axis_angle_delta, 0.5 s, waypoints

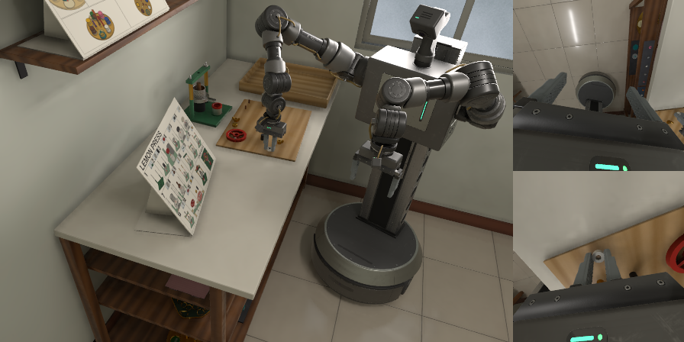R 419 -394 33, 0 0 -100, 24 -97 0, 21. L 607 102 234, 0 0 -100, 0 -100 0, 110. Base. Camera 1576 373 1001, -64 -46 -62, -61 79 5

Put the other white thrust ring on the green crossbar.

right position: 0.7 -12.1 9.6; gripper: 0.0
left position: 0.0 0.0 0.0
base: 0.0 0.0 0.0
